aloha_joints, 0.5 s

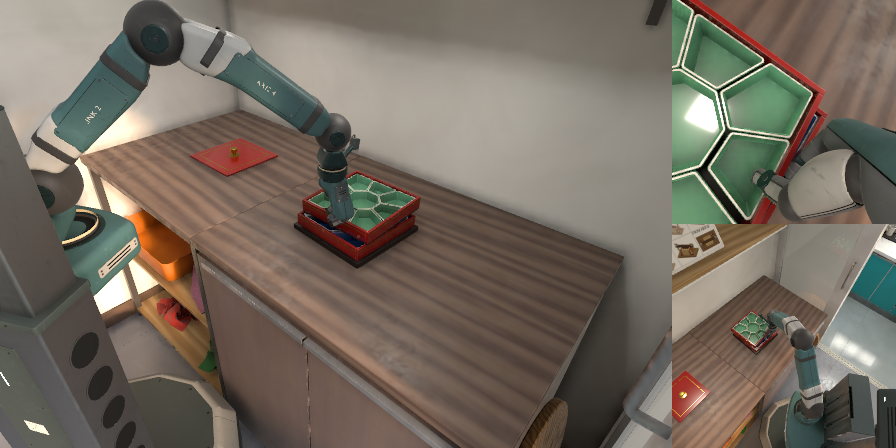R joints 60 38 91 51 69, 358 -450 76, 39 46 -80, -51 -61 -60, 0, tips 39 49 118, 18 48 121, 6 41 64. Torso joints 544. Base. Camera -480 -671 640, 81 20 -56, 24 -97 1
[1.054, 0.665, 1.593, 0.885, 1.212, 0.00, 0.039, 0.049, 0.118, 0.018, 0.048, 0.121, 0.006, 0.041, 0.064, 0.544, 0.000, 0.000, 0.000]

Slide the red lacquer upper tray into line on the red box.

[1.069, 0.640, 1.642, 0.862, 1.210, 0.00, 0.025, 0.070, 0.108, 0.020, 0.039, 0.118, 0.005, 0.041, 0.063, 0.543, 0.000, 0.000, 0.000]
